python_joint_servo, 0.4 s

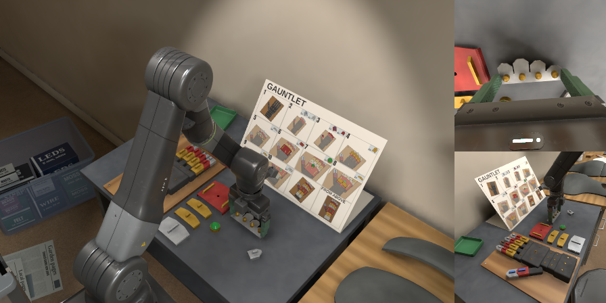R joints -9 43 103 0 34 5, 481 -2 15, 0 0 -100, 6 -100 0, 108. Torso joints 446. Base. Camera -113 -556 1057, 49 53 -69, 73 -68 0
arm.servo_j([-0.149, 0.742, 1.801, 0.005, 0.600, 0.085])
arm.gripper.move(0.108)
torso.move(0.446)
base.move(0.000, 0.000, 0.000)

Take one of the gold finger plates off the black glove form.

arm.servo_j([-0.164, 0.681, 1.798, -0.006, 0.659, 0.109])
arm.gripper.move(0.068)
